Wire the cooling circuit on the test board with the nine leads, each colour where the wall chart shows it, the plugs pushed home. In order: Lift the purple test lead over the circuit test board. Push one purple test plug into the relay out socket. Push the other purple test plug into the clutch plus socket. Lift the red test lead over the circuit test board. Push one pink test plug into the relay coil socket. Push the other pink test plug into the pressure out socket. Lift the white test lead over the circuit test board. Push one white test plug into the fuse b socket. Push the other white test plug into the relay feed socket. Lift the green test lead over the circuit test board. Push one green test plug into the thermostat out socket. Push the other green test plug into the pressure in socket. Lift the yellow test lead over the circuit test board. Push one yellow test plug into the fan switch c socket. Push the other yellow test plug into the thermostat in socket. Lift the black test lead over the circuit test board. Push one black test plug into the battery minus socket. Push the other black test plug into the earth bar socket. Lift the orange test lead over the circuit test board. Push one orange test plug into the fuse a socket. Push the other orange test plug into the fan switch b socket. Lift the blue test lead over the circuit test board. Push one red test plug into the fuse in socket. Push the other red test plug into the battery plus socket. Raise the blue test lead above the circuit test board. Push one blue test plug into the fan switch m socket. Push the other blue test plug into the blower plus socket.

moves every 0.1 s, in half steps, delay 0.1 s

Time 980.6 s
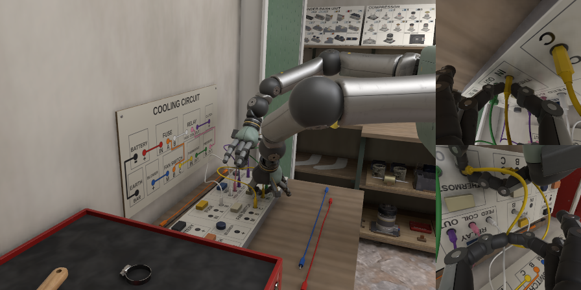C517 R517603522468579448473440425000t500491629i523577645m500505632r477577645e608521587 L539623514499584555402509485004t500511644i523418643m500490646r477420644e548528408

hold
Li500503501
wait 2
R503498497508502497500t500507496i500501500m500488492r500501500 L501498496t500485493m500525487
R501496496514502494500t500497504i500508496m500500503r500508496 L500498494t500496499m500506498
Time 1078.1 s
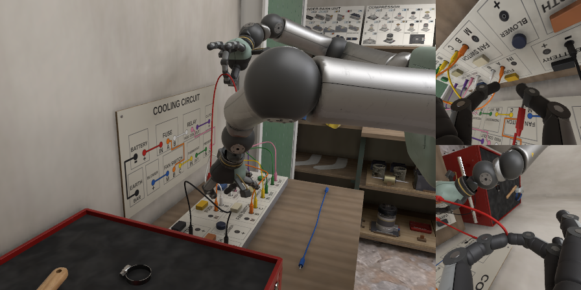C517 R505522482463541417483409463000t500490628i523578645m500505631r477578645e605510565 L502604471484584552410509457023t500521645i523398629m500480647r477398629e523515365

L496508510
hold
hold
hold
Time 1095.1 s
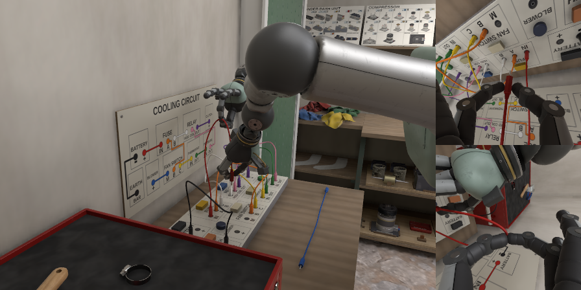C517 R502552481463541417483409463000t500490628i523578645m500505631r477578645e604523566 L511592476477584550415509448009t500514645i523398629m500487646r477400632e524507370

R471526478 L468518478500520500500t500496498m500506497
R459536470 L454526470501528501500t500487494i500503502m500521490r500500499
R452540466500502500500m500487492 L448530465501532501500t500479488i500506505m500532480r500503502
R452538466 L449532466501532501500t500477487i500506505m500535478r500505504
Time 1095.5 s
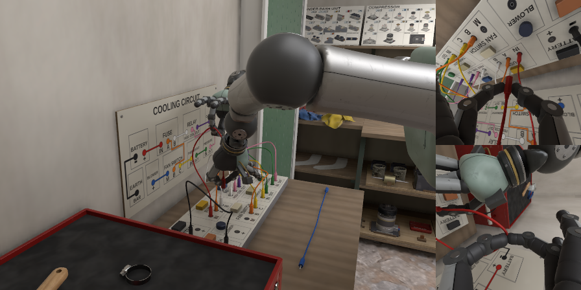C517 R495558476463541417483409463000t500490628i523578645m500505631r477578645e598525563 L503597472486583553408508462005t500512644i523400631m500489646r477402633e523511365

R454534467 L450532469500534500500t500476487i500506505r500505504
R454534470t500508496 L448534468500534500500i500506505r500503502
R455538472 L451538470501532501500t500477488i500507505r500502502
R462544473m500487491 L458544474501526501500i500507505m500535478r500502501
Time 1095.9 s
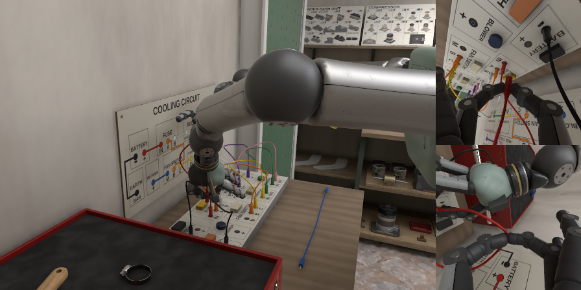C517 R484567470463541417483409463000t500490629i523578645m500505631r477578645e587529556 L492604465500583555401509487003t500511644i523406637m500489646r477409639e523515362

R473546480t500508495 L471546481500518500500
R488544489 L487544490500510500500e495524523
R500534497e490514488 L499536499e499518516
R504518501e497502494 L503518500i500499500
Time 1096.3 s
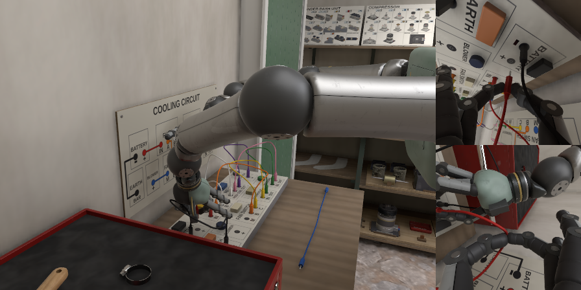C517 R478577466463541417483409463000t500491629i523578645m500505632r477578645e581534549 L486615462507583555400509499004t500511644i523412641m500490646r477415642e522520365

R503504500e494502495
hold
hold
hold
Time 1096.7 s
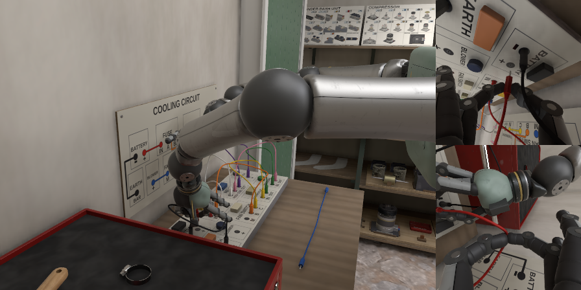C517 R478578466462541417483409463000t500491629i523578645m500505632r477578645e581534549 L486616462506583555400509499004t500511644i523413641m500490646r477415643e522522366

R501504501503500500500 L503506497
R499510504506500500500 L504514496
R494514503510500498500 L503514497501500501500
R493516504511500497500 L501508501
R492520506514500497500 L502506504
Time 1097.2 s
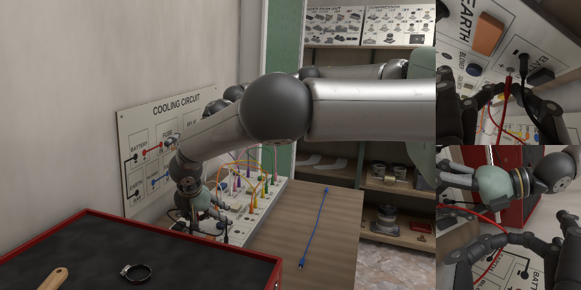C517 R477581467463544419482410459000t500491629i523578645m500505632r477578645e580533548 L487619461506583555400508499004t500511644i523413641m500490646r477415643e522523365

R492522509517500497500 L503504506
R490522507517502497500 L503504500
R490524507517502497500 L503504497
R490524507517500497500 L501508496
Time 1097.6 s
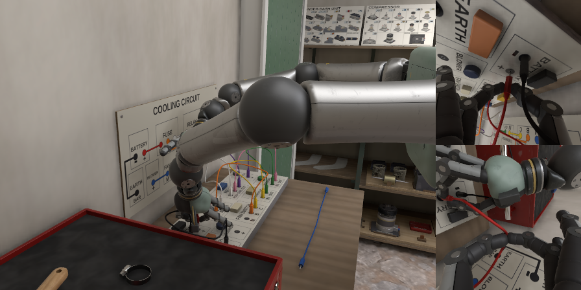C517 R475586469464554424480416450000t500491629i523578645m500505631r477578645e576530545 L487620462506583556400508499003t500511644i523413641m500490646r477415643e522524366

R490524507517500497500 L501512496
R489524506517502497500 L503516497
R490524507515502495500 L501518496
R492524506514500497500 L501518496
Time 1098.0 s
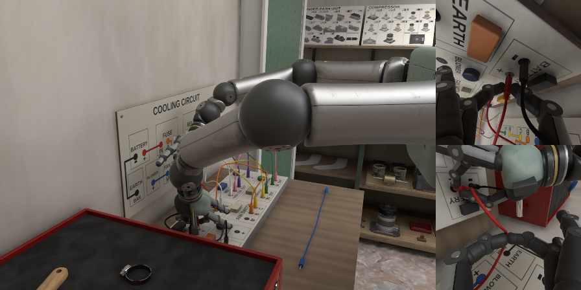C517 R472592471465564432477424440000t500491629i523578645m500505631r477578645e572528540 L487621462506583556400508499003t500511644i523413641m500489645r477415643e522525366

R490522507514500497500 L503522494
R489520506514502497500 L503526494
R490518505513502498500 L503526491
R493518504511502500500 L501522493
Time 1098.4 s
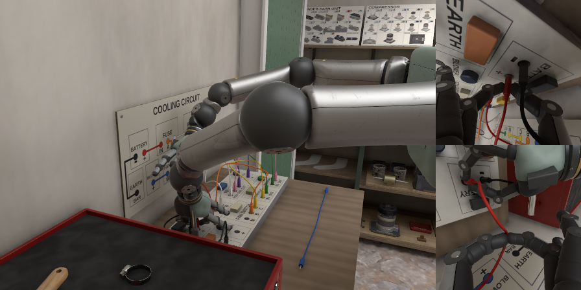C517 R470597473466572439475431432000t500491629i523578645m500505631r477578645e568526534 L487623462506582556400508499003t500510644i523413641m500489645r477415643e522527367

R495514506510500498500
R494512503508500497500 L503510494
R496512502508500497500 L503502494
R497512503507500498500 L503498497
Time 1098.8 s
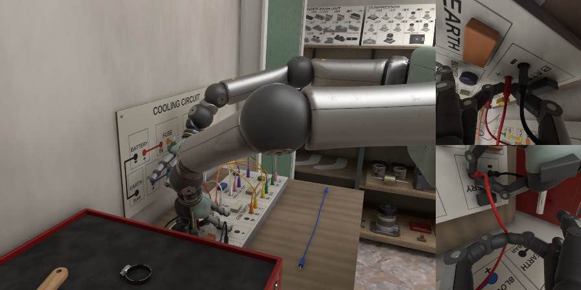C517 R468601474467577445474436428000t500491629i523578645m500505631r477578645e566525530 L487623462506582556400508499003t500510644i523413641m500489646r477415643e522527367

R499506501506500500500 L503494497
L503496497
R503498500 L503500497
hold
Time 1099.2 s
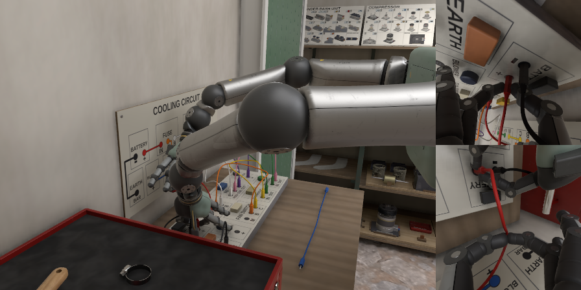C517 R467603474468579448473440425000t500491629i523578645m500505631r477578645e565525528 L487623462506583556400508499004t500511644i523413641m500489646r477415643e522526367

hold
hold
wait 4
R504498498508500497500t500505498i500503499m500490494r500502499 L501498496t500480489i500497498m500532481r500497498
R504496498514502494500t500492508i500512494m500507507r500512493 Lt500492495i500492494m500517491r500489493
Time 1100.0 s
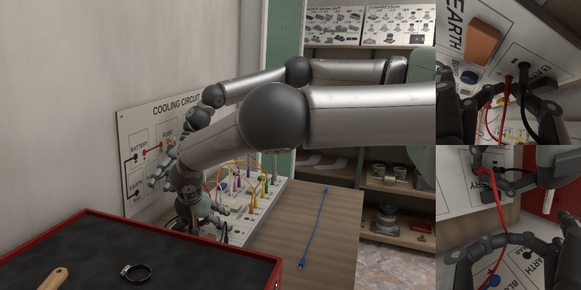C517 R467603475468579448473440425000t500491629i523578645m500505631r477578645e565525528 L487623462506583556400508499004t500511644i523413641m500489646r477415643e522526367

R501494496517502494500t500472515i500518489m500526512r500514492 L500498494t500506500i500487490m500498499r500483488
R501494499518502492500t500465514i500518488m500536512r500521486 L500496492t500511501i500488490m500491501r500486489
R501494499518502492500i500513491m500532508 L499480477t500511501i500490492m500490501
R503492497517502494500i500509493r500510492 L498458465t500508501i500493494m500491501
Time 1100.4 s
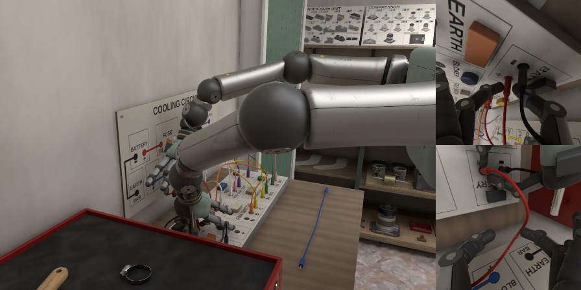C517 R467602474472587459469452418048t500466643i523596634m500531644r477596635e562521521 L486622461506583556400508499015t500517644i523404635m500484646r477404635e522526366

R506492497517502494500 L496436458t500503500i500493494m500497500r500496497
R503490500517502494500t500482500r500502498 L497424456i500497497e510450466
R504494498518502492500t500488499 L500416459i500498498e513446466
R503492500518502492500t500494499 L505414466m500501500r500496496
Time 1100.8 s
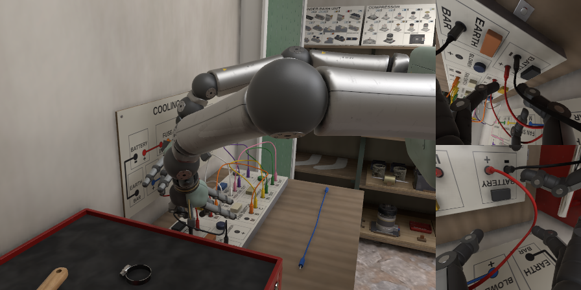C517 R467601474476593471465464413077t500448646i523601631m500543646r477602629e559517512 L485608452506583556400508499025t500522645i523398630m500479646r477402633e524518357

R503490500517502494500t500504499 L523422472499494499500r500496496
R503488500518502495500t500509500 L546430480499486499500
R506488500518502495500t500507500m500495500 L568440487499482499500r500497498
R506484500517502494500t500509500i500499500m500487499r500497503e494500431 L579452492499478499500
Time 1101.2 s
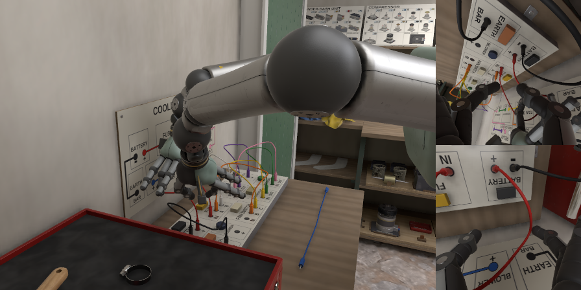C517 R467600474481597484462477410076t500450645i523601631m500544646r477602629e557515500 L492592446502583556401508491024t500522645i523397629m500480646r477401632e528509346

R506482500511500497500t500512499i500496503m500480497r500494505e497498453 L583456496499476499500r500496496
R504480501t500511499i500494505m500484496r500494505 L581456496499478499500r500498498
R506478505501500501500t500498500i500502498m500512502r500503498 L573460495499480499500e518478478
R504472504502500504500t500493500i500506495m500518503 L565466498499482499500e514476485
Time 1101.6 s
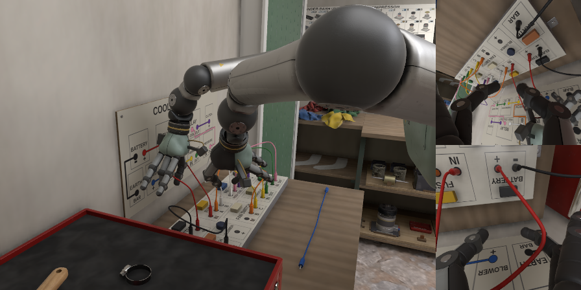C517 R467596474482598490462484409047t500461644i523594637m500526643r477597633e556513492 L509583444493583555404509474024t500522644i523397629m500480646r477398629e534505336

R504466501502498504500t500491500 L551474498500486500500
R506460500502498504500m500506500 L538480497500490500500
R504454501502498504500t500496500 L521488498
R506450503502498504500t500497500i500504497 L510496501
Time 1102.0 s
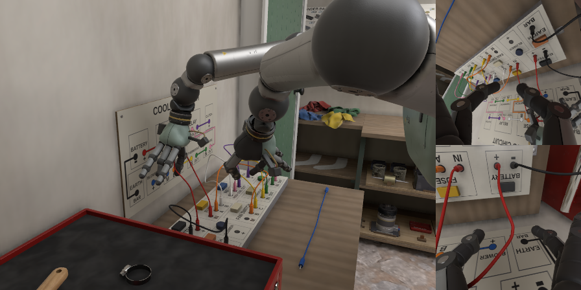C517 R467588474479597491463484408072t500453645i523597634m500543647r477602629e557508495 L518577443487583554407509465024t500522644i523397629m500480646r477398629e537500333

R506452503504498504500
R506458503i500504496
R506474503501500501500t500499500i500503497
Rt500501500
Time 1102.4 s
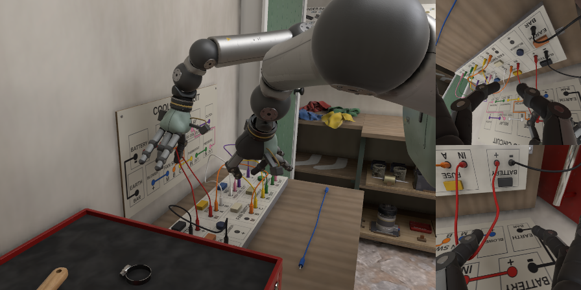C517 R467579474476597492464484408074t500452645i523601631m500544647r477603629e559502497 L519577444488583554407509465024t500522644i523397629m500480646r477398629e537500333

Rt500502500
hold
R504498501t500502500
Rt500502500
Rt500502500
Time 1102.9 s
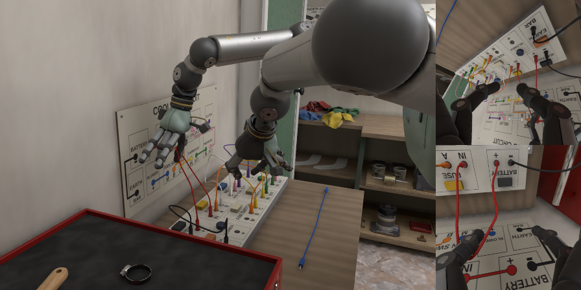C517 R467579474476597492464484408073t500453645i523602629m500544647r477603629e559501497 L519578443488583554407509465024t500522644i523397629m500480646r477398629e537500333

L504498504
hold
Rt500501500
hold
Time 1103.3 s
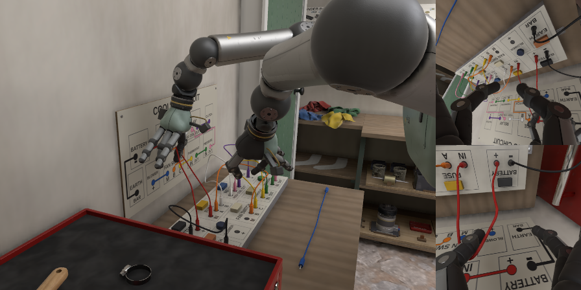C517 R467579474476597492464484408071t500455645i523602629m500544647r477603629e559501497 L519578444488583554407509465024t500522644i523397629m500480646r477398629e537500333

L504498501
R513492498
R528482493
R541474489
R545468487
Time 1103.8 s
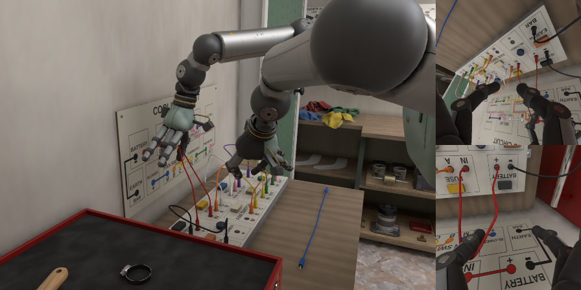C517 R471577472476597493464484408071t500455645i523602629m500544647r477603629e560499499 L519578444488583554407509465024t500522644i523397629m500480646r477398629e537500333

R546466489
R545466493
R545466496
R545466499t500499500
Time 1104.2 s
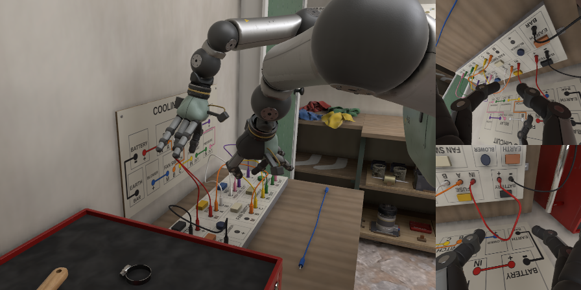C517 R480570470476597493464484408071t500455645i523602629m500544647r477603629e565492507 L519577444488583554407509465024t500522644i523397629m500480646r477398629e537500333

R544468500e520472522
R540470502
R530478501
R514490502
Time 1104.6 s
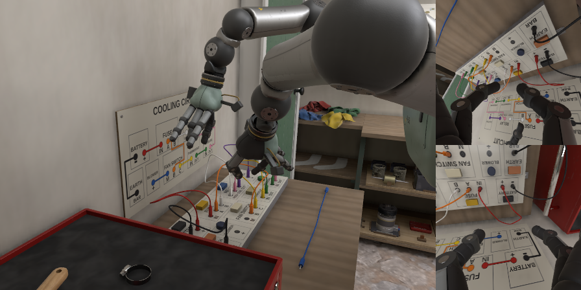C517 R488564470476597493464484408071t500455645i523602629m500544647r477603629e569486513 L519577444488583554407509465024t500522644i523397629m500480646r477398629e537500333

hold
hold
hold
hold
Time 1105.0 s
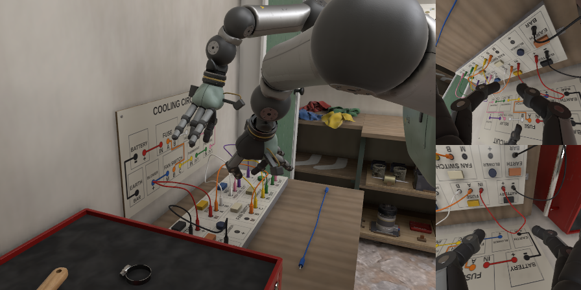C517 R489563470476597492464484408072t500454645i523602629m500544647r477603629e570485514 L519578444488583554407509465024t500522644i523397629m500480646r477398629e537500333

hold
R506496503
hold
R503498503
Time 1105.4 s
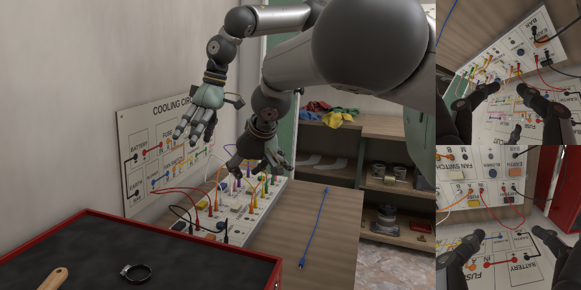C517 R489563470476597492464484408072t500454645i523602629m500544647r477603629e570485514 L519578444488583554407509465024t500522644i523397629m500480646r477398629e537500333

hold
hold
hold
hold
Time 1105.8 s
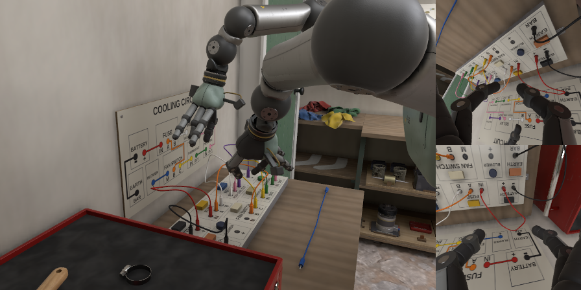C517 R489563470476597492464484408072t500454645i523602629m500544647r477603629e570485515 L519578444488583554407509465024t500522644i523397629m500480646r477398629e537500333

R507498504501498501500
R526502519503490500500t500504495m500496495
R549506535501480499500t500507490m500493490
R569508552501472496500t500510486m500491486
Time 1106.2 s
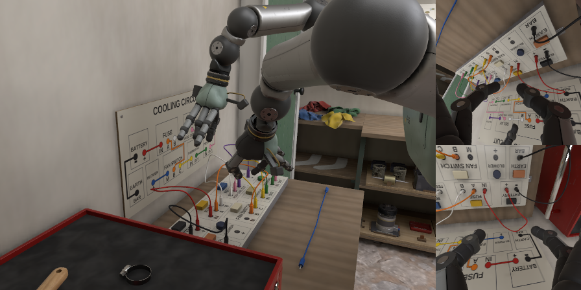C517 R492564472477597493469485406066t500457643i523602629m500541644r477603629e572484517 L519578444488583554407509465024t500522644i523397629m500480646r477398629e537500333

R581510563501468496500t500510488m500491489
R585512567504464496500t500509492m500491493e553494575
R585512564504464496500m500490498e556494566
R585514558503464494500m500490499e556498563
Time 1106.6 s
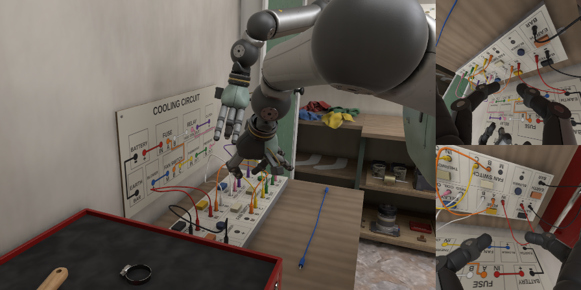C517 R510566486481598490493488401042t500469629i523602629m500529631r477603629e582483534 L519578444488583554407509465024t500522644i523397629m500480646r477398629e537500333

R585518558503464494500t500502501m500489500
R581522551504466496500t500505502m500489500
R579530544504466496500t500508501m500495500
R577536534504464496500t500510500m500495500
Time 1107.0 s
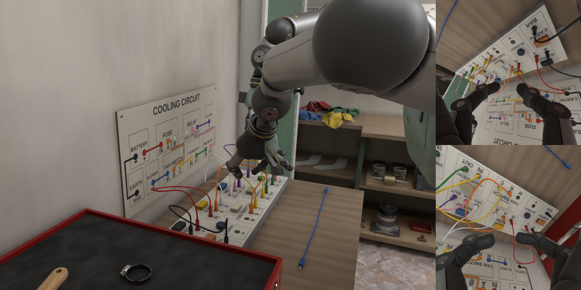C517 R528571497487598488520491402025t500473629i523602629m500516631r477603629e595484548 L519577444488583554407509465024t500522644i523397629m500480646r477398629e537500333

R577542529505464494500t500511500
R574546523505464494500t500499499m500497499e526514525
R571552518503464494500t500500498i500497503m500493497r500497502e523516522
R571554512503464494500t500500499i500501500m500499500r500500499
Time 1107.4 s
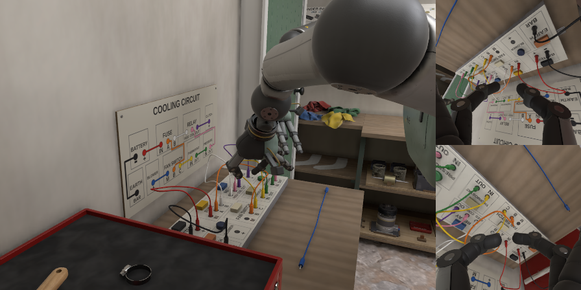C517 R544581503494599489546493411014t500480629i523602629m500513630r477602629e604487556 L519578444488583554407509465024t500522644i523397629m500480646r477398629e537500333

R571558512504464496500t500505500m500501501r500501499
R572560511504464496500t500505501e509542525
R574562509504466496500t500502500m500499500r500501500e508550527
R572566508504466496500t500503498i500498501m500494497r500496504e503544520
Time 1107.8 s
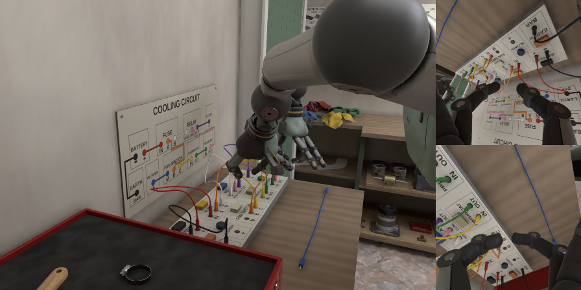C517 R559594506500600491568493427011t500484629i523602630m500512630r477603629e608494561 L519577444488583554407509465024t500522644i523397629m500480646r477398629e537500333

R574572506504466496500t500501500i500501499m500501500r500499501e502556521
R571576501503468497500t500502501i500503497e498562517
R566580497503470497500t500501501i500503498e493566516
R558576494503476497500i500504496r500502498e487568507
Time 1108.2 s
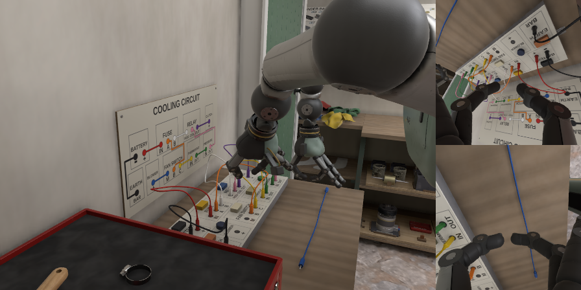C517 R575611507505600494584493446009t500485629i523600632m500512630r477601631e609505566 L519577444488583554407509465024t500522644i523397629m500480646r477398629e537500333

R551568493501480499500i500502498
R541554495501484499500r500503497e495546506
R530540495503488500500e494544503
R518524495
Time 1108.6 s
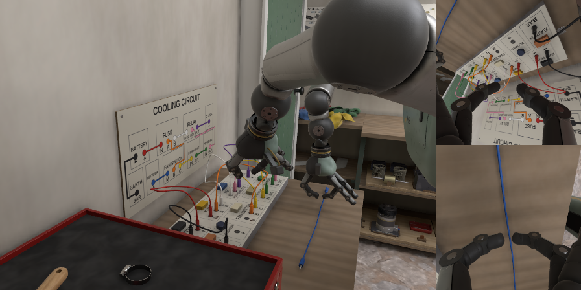C517 R585625506507600496590492458009t500486629i523602629m500513630r477600631e607518567 L519577444488583554407509465024t500522644i523397629m500480646r477398629e537500334

R507506498
hold
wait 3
R501500499
R500500497
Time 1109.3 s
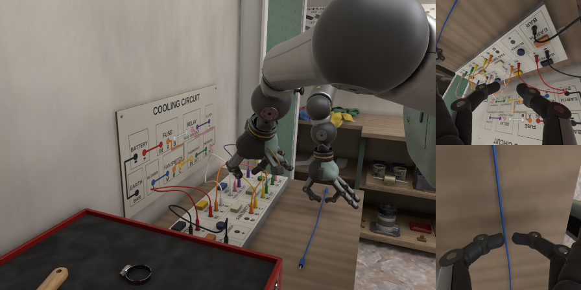C517 R586627506507600497591492459009t500486629i523602629m500513630r477600631e607522567 L519577444488583554407509465024t500522644i523397629m500480646r477398629e537500334

hold
hold
hold
R497512503500498500500
R493526504500496500500
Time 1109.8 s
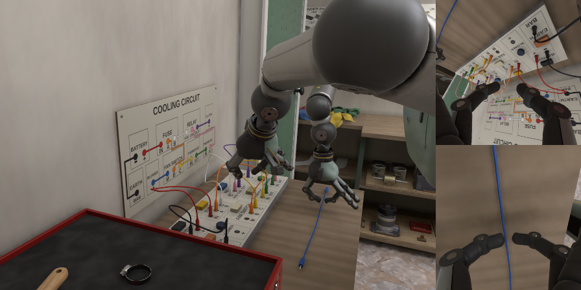C517 R586627505507600497591492459009t500486629i523602629m500513630r477600631e606522567 L519577444488583554407509465024t500522644i523397629m500480646r477398629e537500334

R494534503500496500500
R500532500
R500526500
R501518499e500520500
